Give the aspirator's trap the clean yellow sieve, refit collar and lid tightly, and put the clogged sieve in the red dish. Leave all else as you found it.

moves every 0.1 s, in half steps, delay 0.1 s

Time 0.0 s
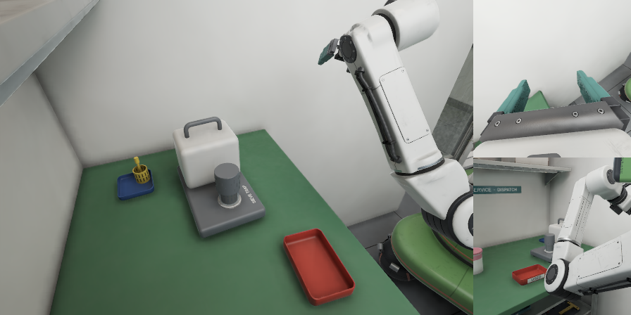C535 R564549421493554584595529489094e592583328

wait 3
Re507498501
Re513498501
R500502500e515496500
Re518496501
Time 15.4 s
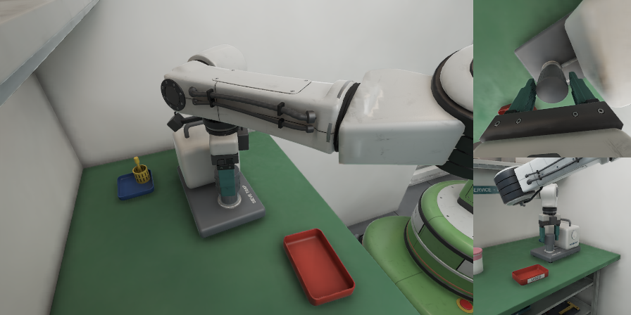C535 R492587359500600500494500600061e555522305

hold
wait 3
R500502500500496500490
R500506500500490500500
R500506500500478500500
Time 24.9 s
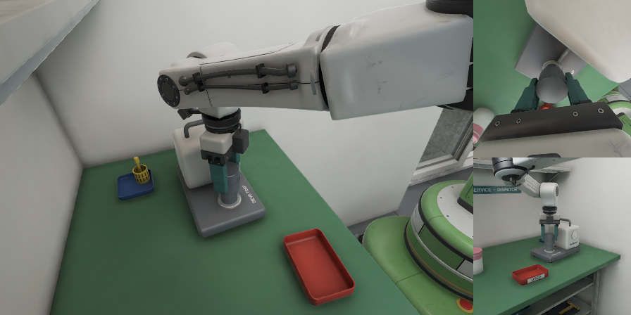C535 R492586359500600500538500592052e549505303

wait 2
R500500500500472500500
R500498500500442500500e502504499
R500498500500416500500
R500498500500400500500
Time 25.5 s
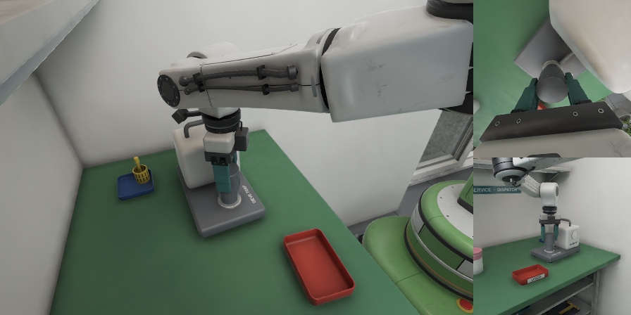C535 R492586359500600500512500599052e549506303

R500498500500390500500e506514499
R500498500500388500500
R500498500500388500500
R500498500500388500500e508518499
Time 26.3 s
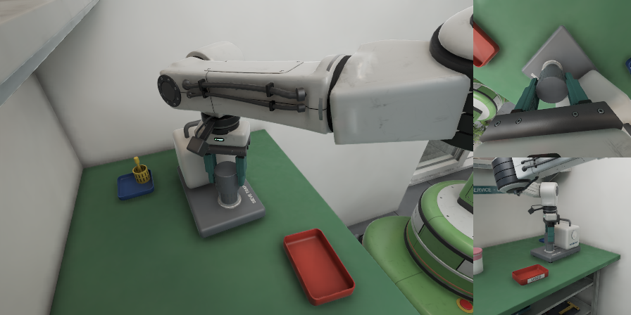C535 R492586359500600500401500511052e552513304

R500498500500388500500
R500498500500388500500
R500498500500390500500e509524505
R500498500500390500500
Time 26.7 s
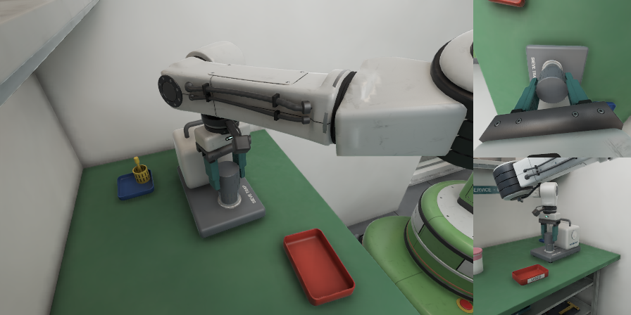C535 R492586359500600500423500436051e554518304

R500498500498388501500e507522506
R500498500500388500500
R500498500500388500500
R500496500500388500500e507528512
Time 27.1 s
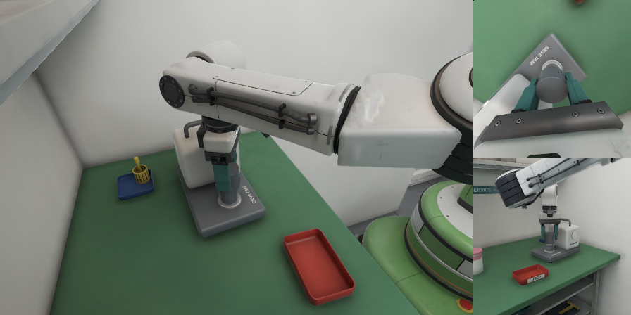C535 R492586359500600500492500400051e555524306

R500496500500388500500
R500496500500388500500
R500496500500388500500e506528515
R500496500500388500500
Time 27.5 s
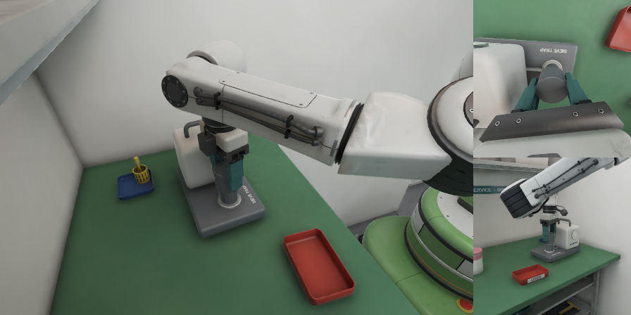C535 R492586359500600500567500425051e558531308

R500494500500390500500
R500494500500390500500e507530521
R500494500500388500500
R500494500500388500500e505530522
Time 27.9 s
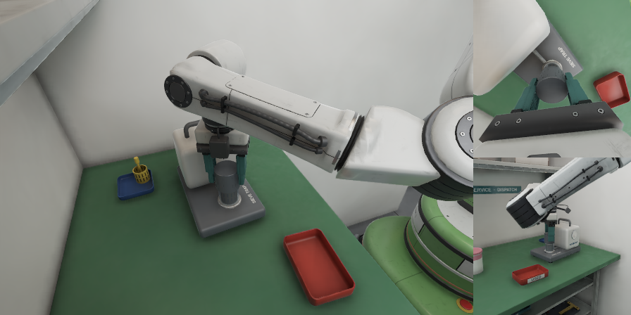C535 R492586359500600500600500495051e560537312

R500492500500388500500
R500492500500396500500
R500492500502432499500
Re499500503
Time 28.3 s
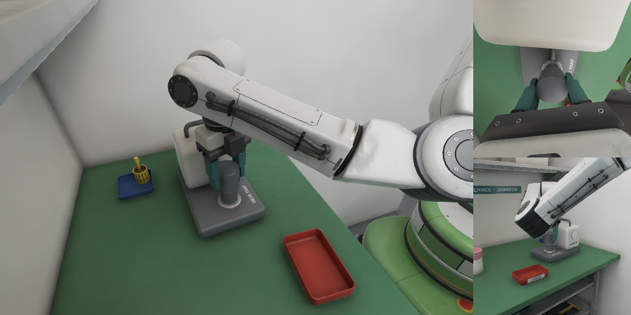C535 R492585359500600500576500565051e562545317

hold
hold
hold
R500498500500500500500
hold
hold
hold
R500500500
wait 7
R500496500500504500510
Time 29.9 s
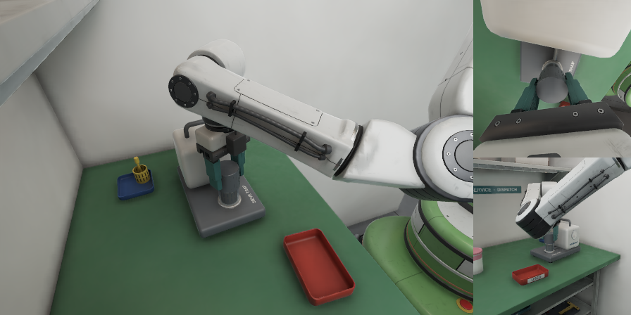C535 R492585359500600500572500569051e562545318

R500494500500510500500
R500494500502520499500
R500494500502534499500
R501498502500564500500
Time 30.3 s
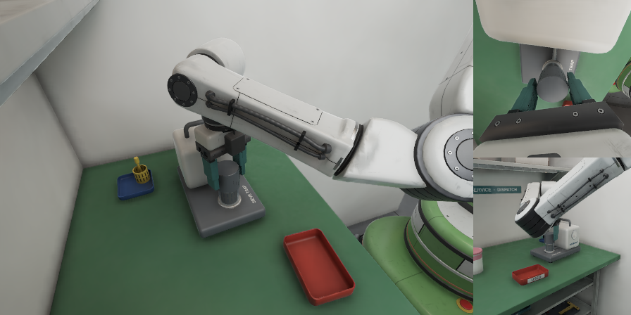C535 R492585358500600500579500561062e562545317

R501502502500592500500e490468476
R500500500500606500500
R502500499500610500500
R501500502500612500500e489464479
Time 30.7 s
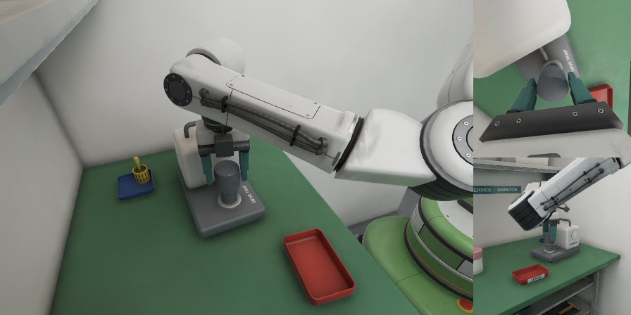C535 R492585359500600500600500501061e560539313

R500500500500610500500
R500500500500610500500
R501500502500610500500e488464483
R500498500500610500500
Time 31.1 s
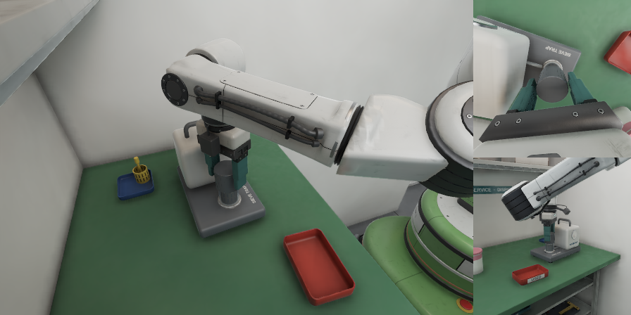C535 R492585359500600500570500429061e558532309

R502498499500610500500
R502500499500610500500e492468486
R500500500500610500500
R500500500500610500500
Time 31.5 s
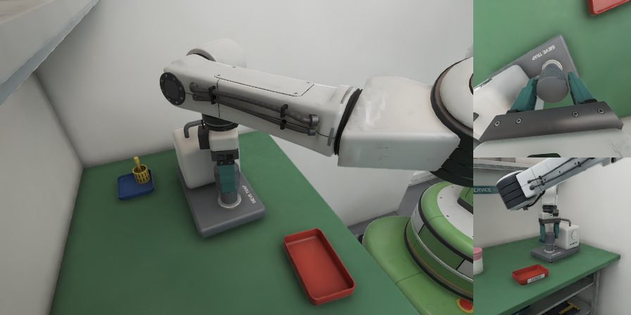C535 R492585359500600500498500400061e556525306

R501500502500610500500
R500500500500610500500e488466492
R500498500500606500479
R500498500500584500500
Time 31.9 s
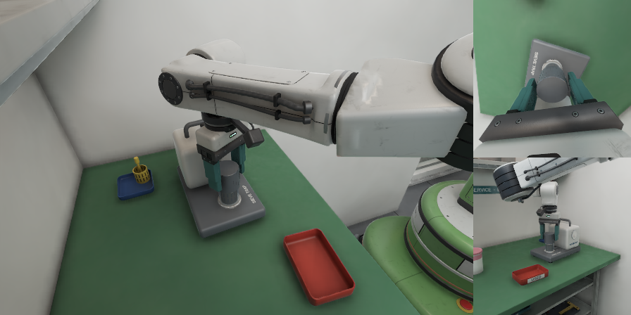C535 R492585359500600500428500431061e554519304

R500500500500558500500
R500500500500528500500
R500500500500510500500
hold
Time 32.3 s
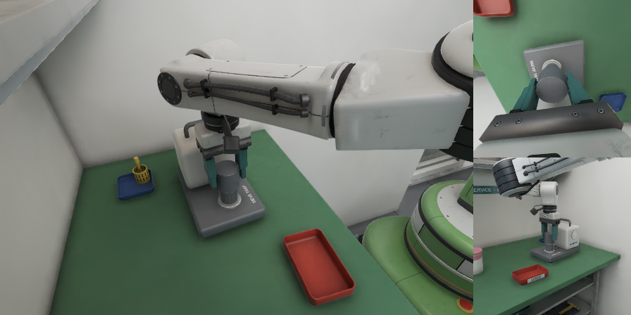C535 R492585359500600500408500460052e553516304

hold
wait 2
R500498500500472500500
R500498500500442500500
R500498500500414500500e506518504
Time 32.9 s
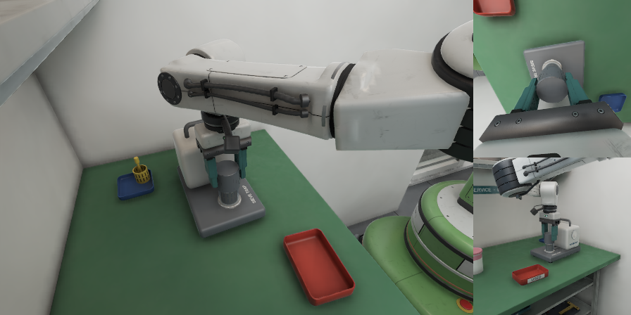C535 R492585359500600500411500455052e553517304

R500496500500396500500
R500496500500386500500e507522506
R500496500500384500500
R500496500500384500500
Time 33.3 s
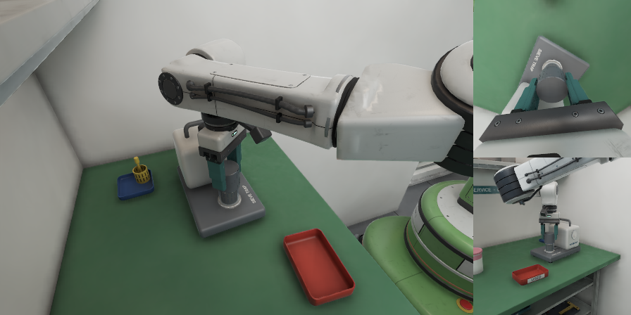C535 R492585359500600500461500408052e555521305

R500494500500386500500e509530511
R500494500500386500500
R500494500500384500500e507528512
R500494500500384500500
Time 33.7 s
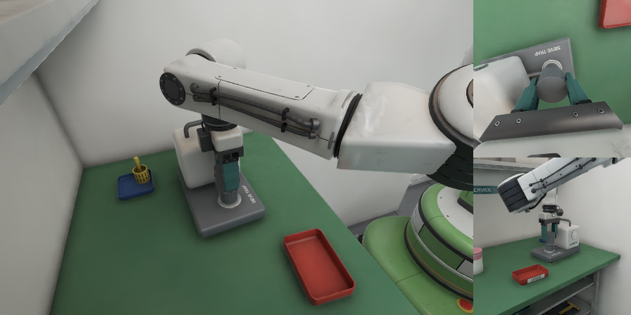C535 R492585359500600500541500409052e557528307

R500494500500384500500
R500492500500384500500e508530518
R500492500500384500500e508528518
R500492500500386500500e507530521
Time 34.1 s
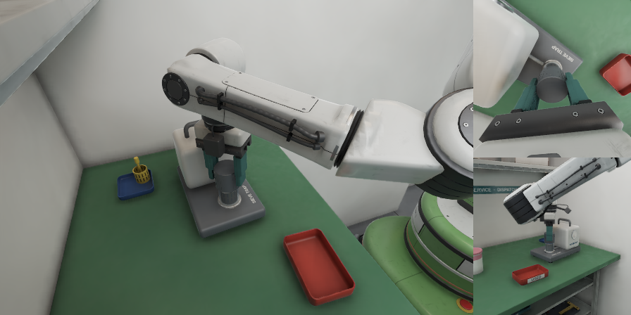C535 R492585359500600500595500469052e559535311

R500492500500392500500e507530521
R500492500500430500500
hold
R501500502500496500500
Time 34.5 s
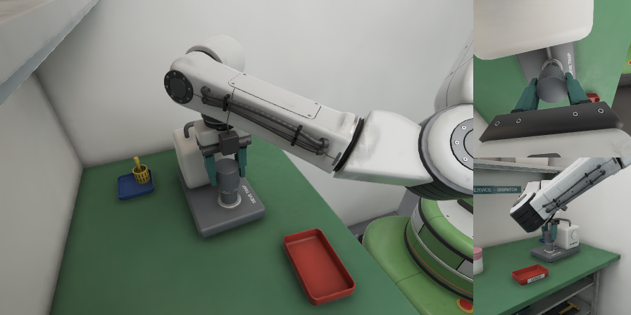C535 R492584358500600500592500539052e561541315

R501500502
hold
R500488500e495488493
R500466500e488470481
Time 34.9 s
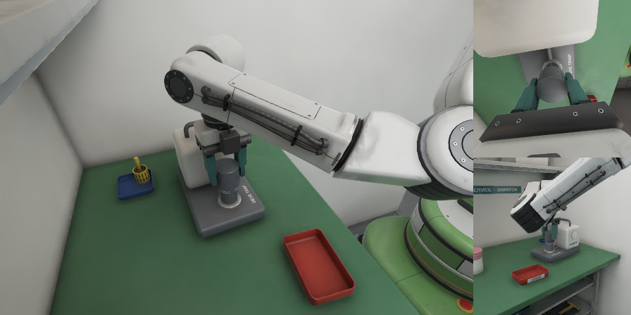C535 R492584359500600500592500540052e561541315

R500452491500506500500e485452470
R499452478500516500500e488442464
R498468460500526500500e500448461
R495492443500534500500e513466466
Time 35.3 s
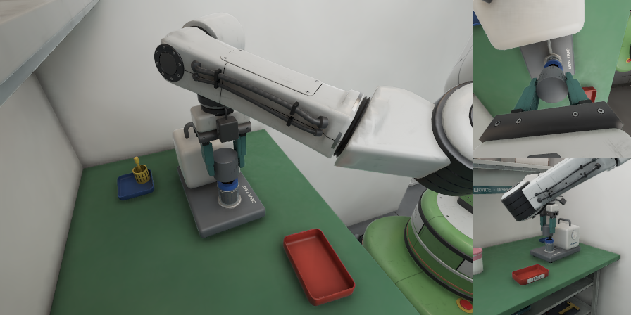C535 R491575356499600500594501533052e558532309

R493512433502536499500e522482471
R493520433502536499500
R494528435500536500500
R494532437498538501500
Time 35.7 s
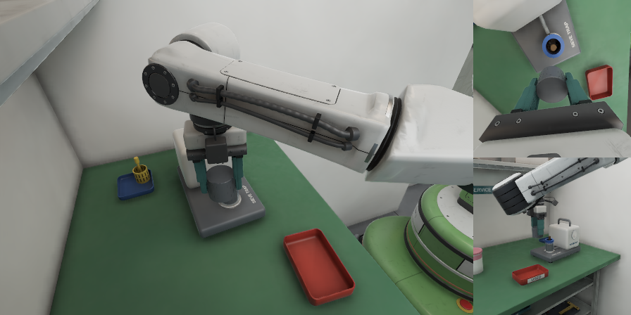C535 R490578341500600501600500505052e563527302

R495538439498538501500
R495542443500536500500
R495548450500536500500
R496552456500538500500
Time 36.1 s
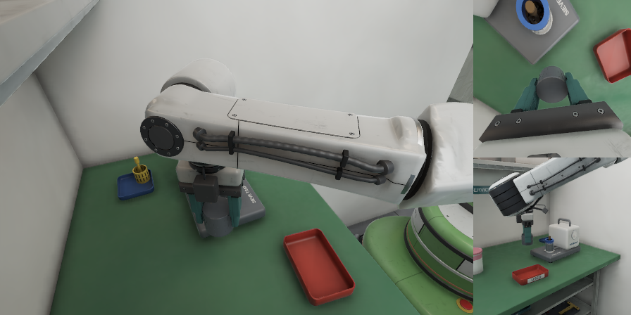C535 R489586330500600500598500481052e566527300

R496554465500536500500
R499556477498532501500
R500542489498524501500
R501520497
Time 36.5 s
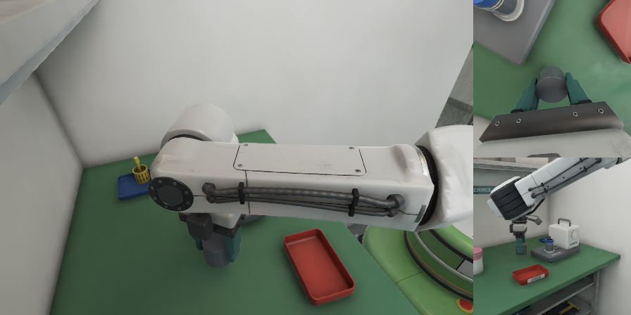C535 R488598323500600500591500458052e567530301

hold
R500498500
hold
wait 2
R500518500
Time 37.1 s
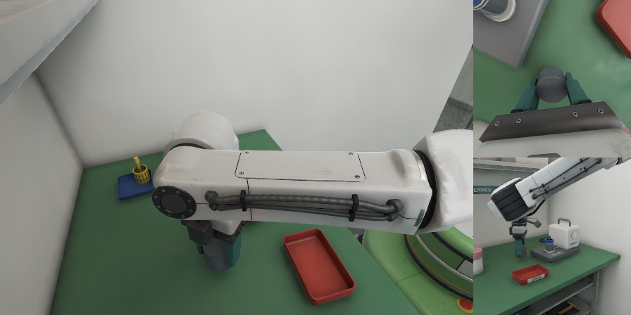C535 R488599323500600500590500455052e567531301

R500538500
R501538502500502500500
R501524502
R500510500
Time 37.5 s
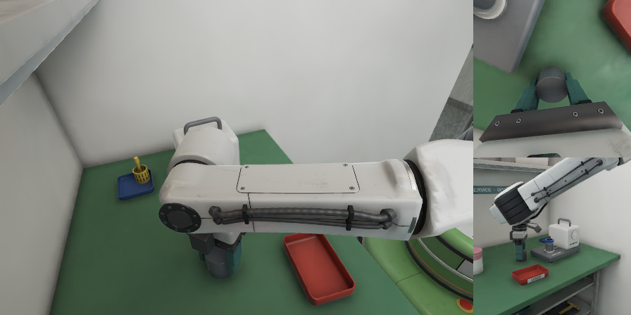C535 R488605323500600500589500455052e567533303

R500504500
hold
R500504500
hold
R500500500
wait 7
R500500500500500500514
hold
hold
hold
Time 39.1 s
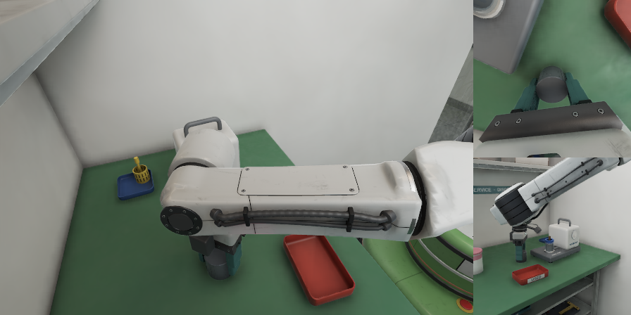C535 R488606323500600500589500455054e567534303

hold
hold
R500494500
R500476500
R500458500
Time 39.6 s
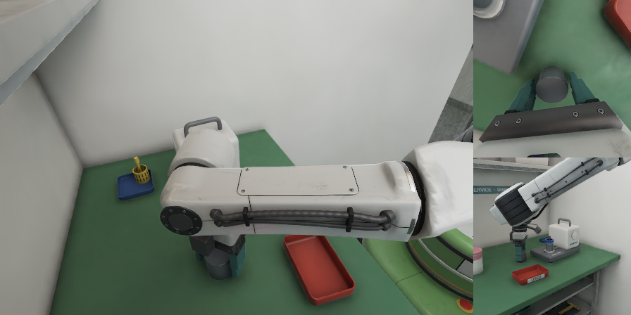C535 R488605323500600500589500455066e567533303

R501444502500508500500
R502438505500516500500
R502434514500526500500
R503436527500534500494e489466485
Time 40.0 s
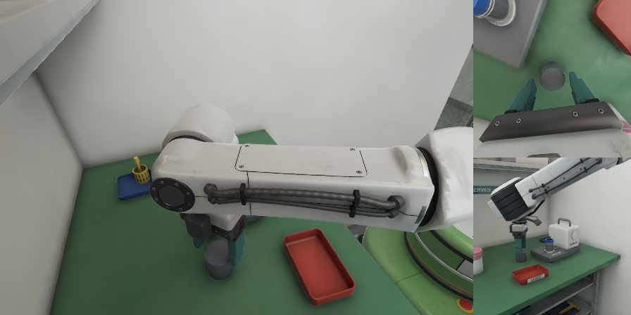C535 R488595324500600500587500450066e568530301

R503442542500538500500e484466489
R505450550502538499500
R506458559502538499500
R508466562500538500500
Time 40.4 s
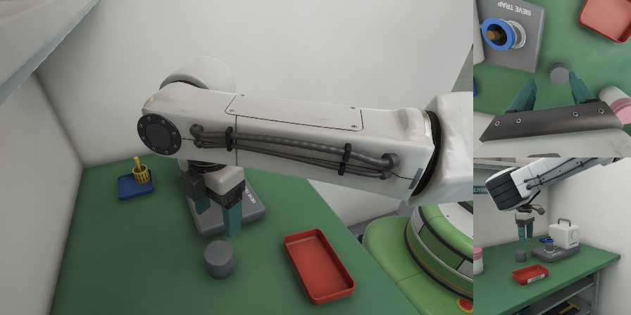C535 R489583331500600500571500429061e565523299

R507474567500538500500
R507482571500538500500
R507490571500536500500e470492517
R508498568500536500500e469494520
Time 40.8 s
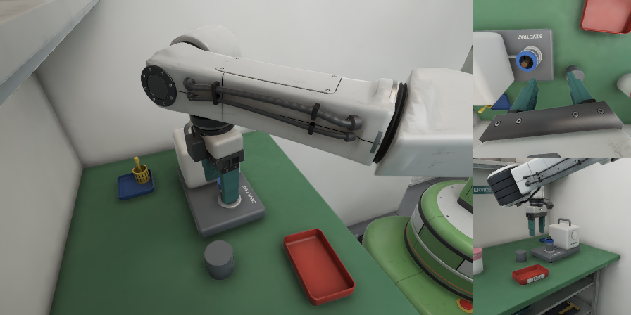C535 R490577345500600500549500413060e560522301

R507510560499534498500e474500520
R506516548502528499500e481506517
R503512527502516499500
R501506508500506500500
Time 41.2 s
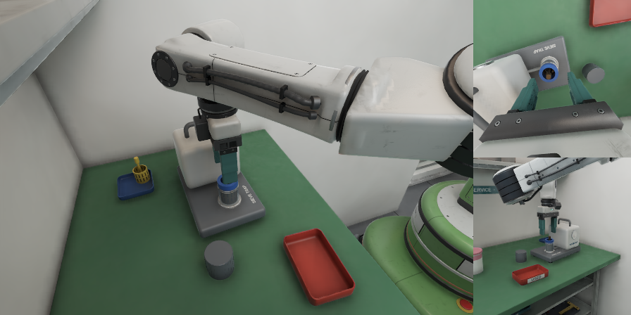C535 R492578358500600500527500404060e555521304

hold
hold
R500502500
R500516500
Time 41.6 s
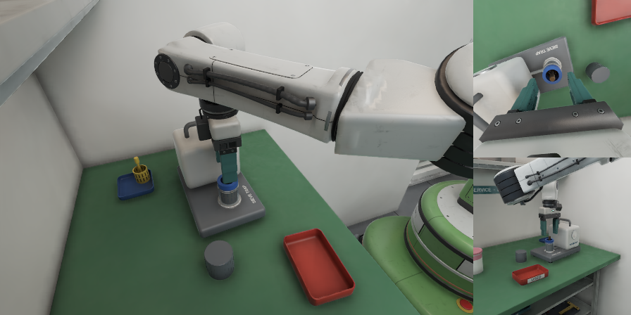C535 R492579359500600500524500403060e555521305

R500532500
R500540500
R500534500501500502472
R500520500
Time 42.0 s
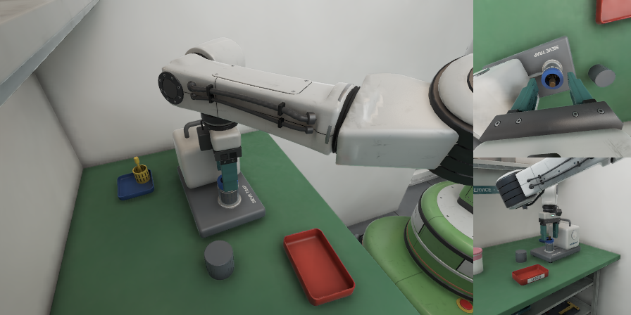C535 R492586359500600500524500403060e555524306

R502508499
R500502500
hold
hold
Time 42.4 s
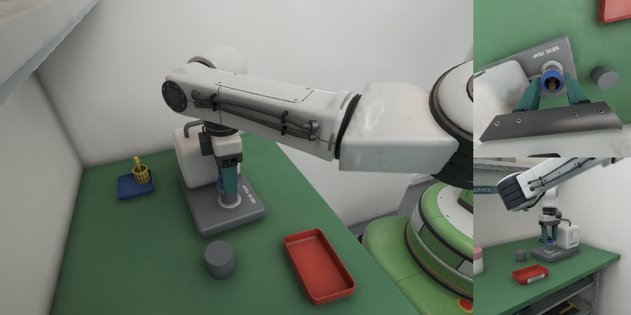C535 R492588359500600500524500403045e556526306

hold
hold
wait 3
R500496500500518500500
R500496500500542500500
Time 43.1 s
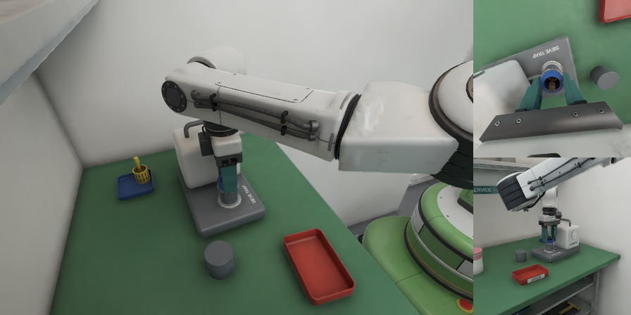C535 R492588359500600500523500403043e556526306

R500494500500574500500e490472493
R500492500500598500500
R500490500500610500500
R500490500500612500500e488466492
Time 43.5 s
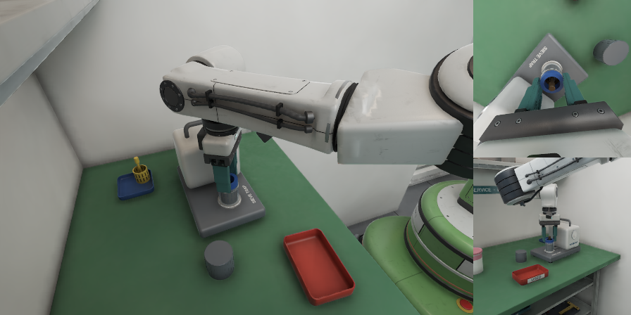C535 R492587358500600500467500406043e555522305

R500488500500614500500e488464492
R500488500500614500500e489466494
R501488502501612502500e491472495
R501490502501606502500e493474494
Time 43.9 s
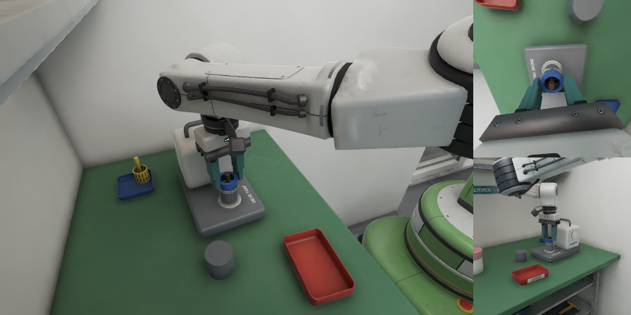C535 R492586359501600500409501459043e552515304

R502496499500568500500
hold
R500500500500504500500
hold
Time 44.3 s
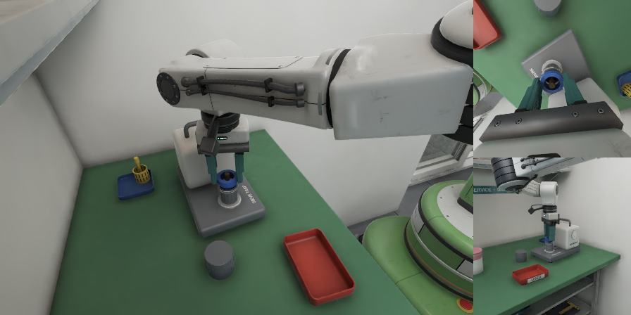C535 R492585359500600500400500498043e551512303

hold
R500478500
R503458501500502500500
R516450502500510500500
R530462504500520500500
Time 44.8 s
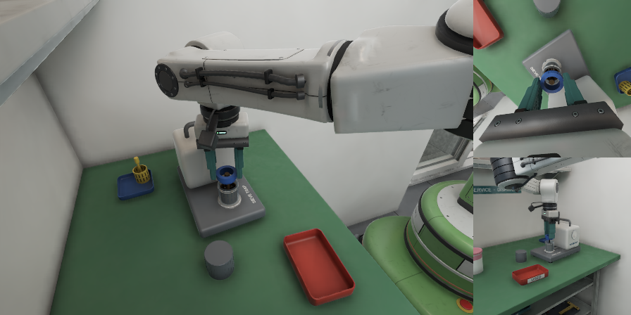C535 R492581359500600500400500499043e551510303

R547482508500528500500
R559504511499534498500
R564520511499536498500e523502483
R562528512500536500500e522504486
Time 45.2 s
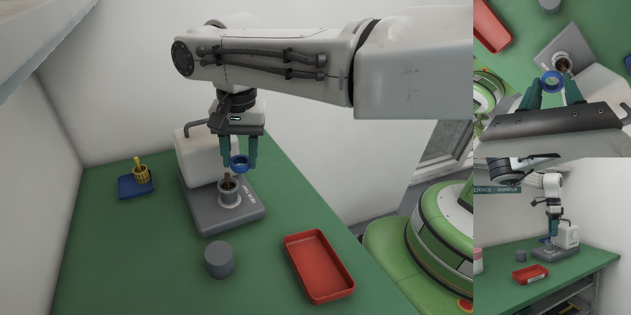C535 R501577360500600500402500518043e555508299

R559534511500536500500
R558540512502536499500
R552544510502536499500
R548546510500536500500
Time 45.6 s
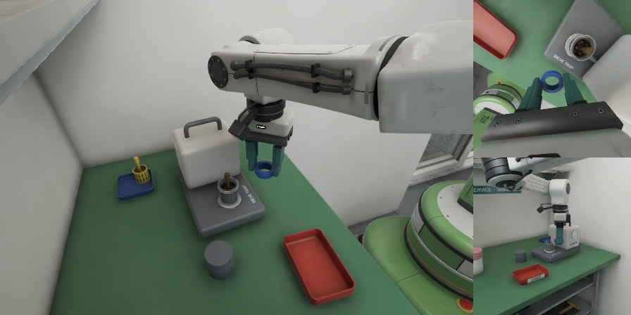C535 R515585363500600500411500546043e561511296

R543552508500536500500
R535556506500534500500
R526556504500532500500
R514550503500528500500
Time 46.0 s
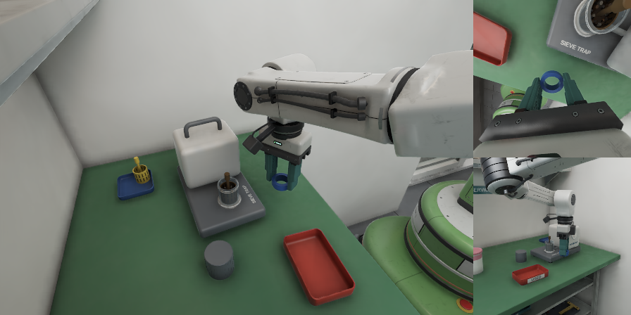C535 R522595364500600500423500564043e563514296

R505530502500518500500
R502510499
hold
hold
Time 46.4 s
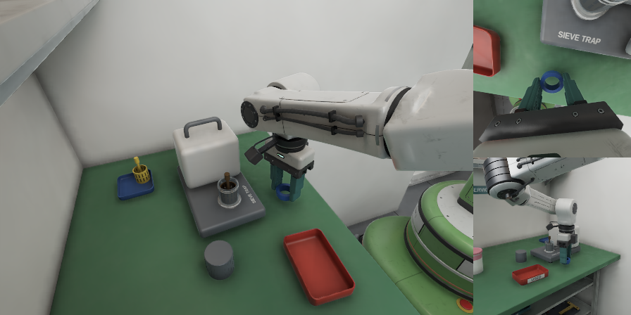C535 R524602364500600500433500574043e563516296

hold
hold
R500514500
R498528501
R501530502
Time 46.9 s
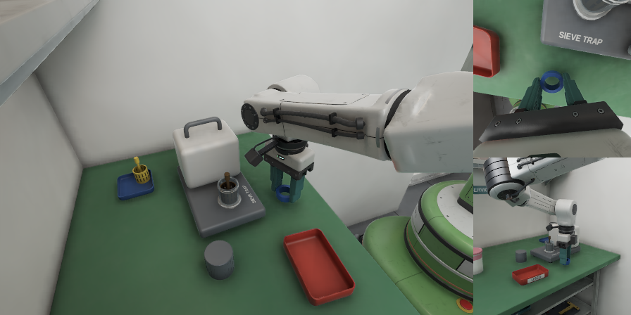C535 R524604364500600500433500574043e563517297

R501520502
R500510500
hold
hold
R500500500
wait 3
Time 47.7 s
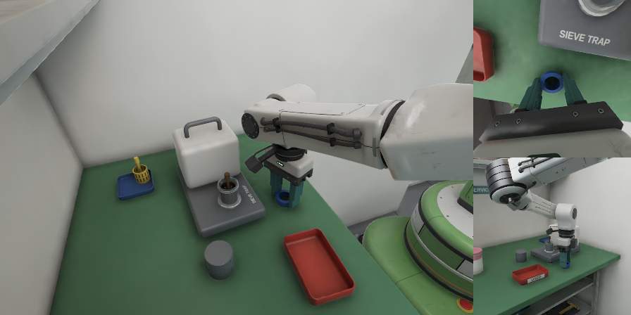C535 R524607364500600500433500574043e563519298

R500500500500500500515
hold
hold
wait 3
R500492500
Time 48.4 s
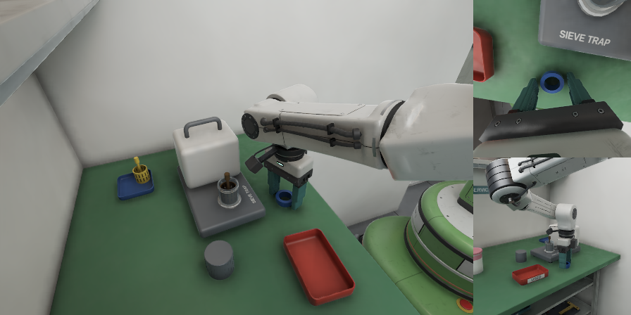C535 R524607364500600500433500574058e563519298

R498472501500504504500
R496454500498508510500
R491446500497516519500
R486444497495522524480
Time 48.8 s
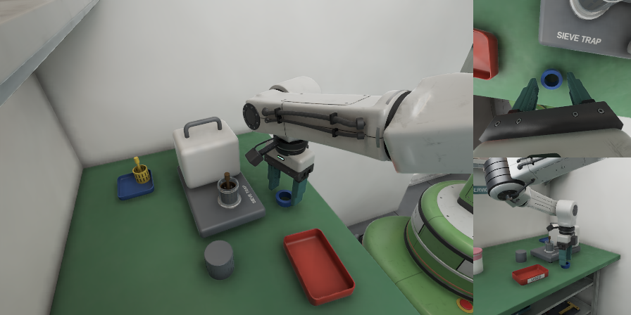C535 R524602364497600500435498576058e563516296

R481444495494524527500
R474446496492524527500
R470448496490524528500
R465448496490522528500
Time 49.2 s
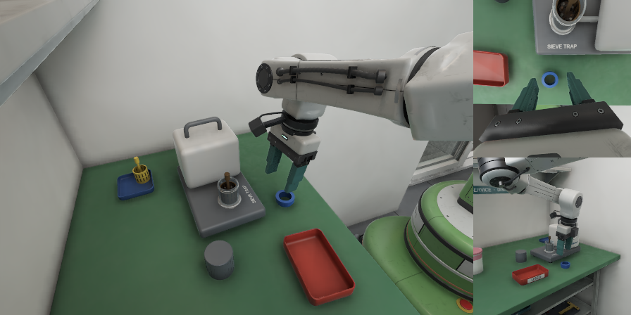C535 R520591364478598498449491586058e564508293

R460452493490522526500
R457456491488522527500
R452460490486522528500
R450464489486522528500
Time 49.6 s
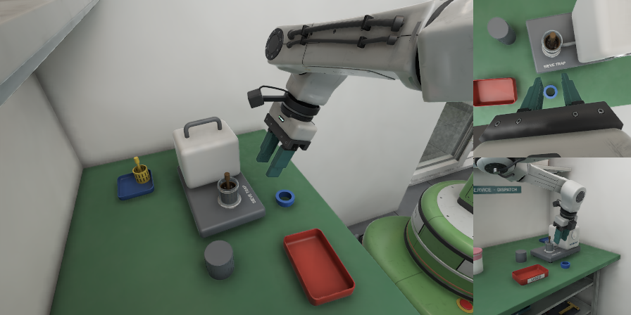C535 R512581362459591495466490594038e563500292

R445470489483522527500
R445478489483520525500
R448492490484518524500
R460502493487514521500
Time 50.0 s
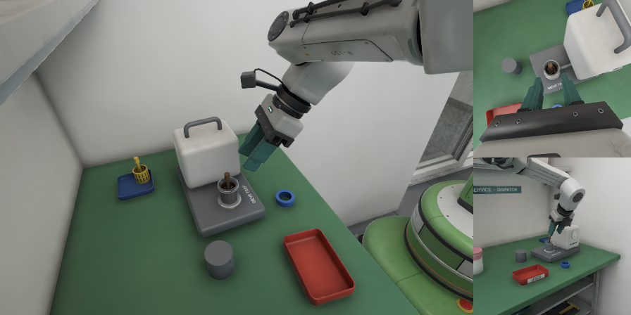C535 R499574360439579493485497599038e561494292

R481504497
R496500500
hold
hold
R492514497
